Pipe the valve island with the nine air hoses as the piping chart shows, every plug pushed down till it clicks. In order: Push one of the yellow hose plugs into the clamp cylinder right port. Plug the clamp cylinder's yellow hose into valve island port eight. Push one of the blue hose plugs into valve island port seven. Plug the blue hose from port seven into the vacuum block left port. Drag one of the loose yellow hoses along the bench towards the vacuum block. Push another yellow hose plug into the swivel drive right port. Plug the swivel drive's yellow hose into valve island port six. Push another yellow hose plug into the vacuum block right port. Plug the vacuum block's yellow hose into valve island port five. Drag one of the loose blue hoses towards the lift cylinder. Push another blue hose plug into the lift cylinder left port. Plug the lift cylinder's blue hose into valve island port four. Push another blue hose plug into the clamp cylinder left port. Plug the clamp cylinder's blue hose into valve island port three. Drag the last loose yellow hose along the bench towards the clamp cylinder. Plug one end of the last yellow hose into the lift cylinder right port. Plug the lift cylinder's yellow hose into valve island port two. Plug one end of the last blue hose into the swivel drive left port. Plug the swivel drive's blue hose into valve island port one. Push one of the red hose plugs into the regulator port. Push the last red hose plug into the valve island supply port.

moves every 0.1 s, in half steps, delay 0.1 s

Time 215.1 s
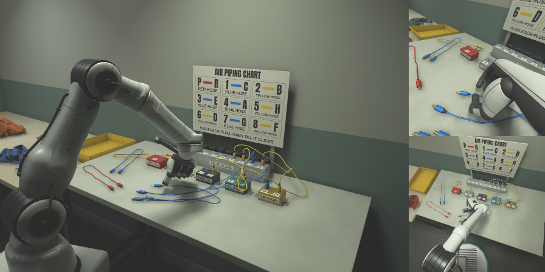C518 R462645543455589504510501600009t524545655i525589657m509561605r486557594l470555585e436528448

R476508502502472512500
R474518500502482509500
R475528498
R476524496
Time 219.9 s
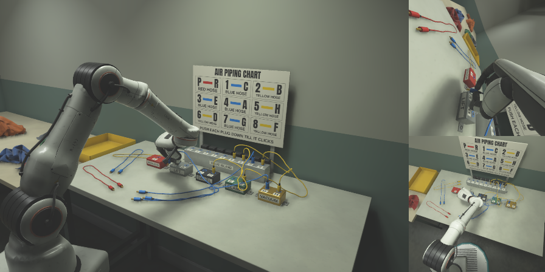C518 R468631575517578560421474555000t525551654i527578657m509564589r486562579l468560572e433529453

R516480541528482456500
R516484541527484457500
R512486534522486464500
R510488525517490473500
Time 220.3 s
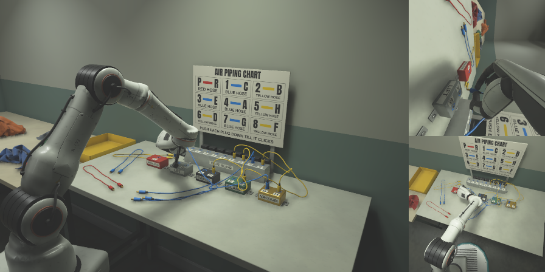C518 R471627584528559576410490541000t525551654i527578657m509564589r486562579l468560572e433531455

R506500513510494484500
R502512506
R501514502t500513494i501487493l501500500
R502510499t500508497i500492496l501500499
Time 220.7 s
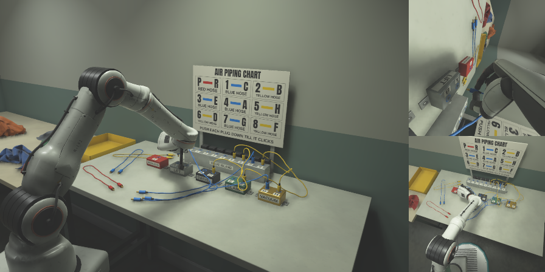C518 R473626589531549581407500536000t525551654i527578657m509564589r486562579l468560572e434533457

Rl501500500
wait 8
R500498497
hold
hold
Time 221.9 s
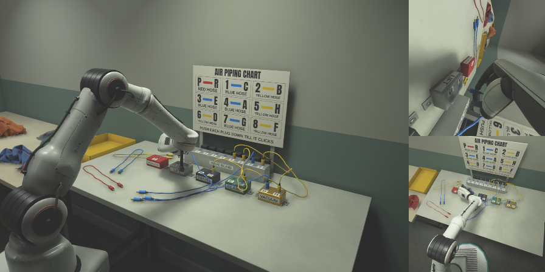C518 R474628588531549581407499536000t525551655i526578657m509564589r486562579l469560572e435533458

hold
R499510496501500504500
R498522494501500507500
R498526494t501509496i502491496
R499518498501500502500t501508496i502492496
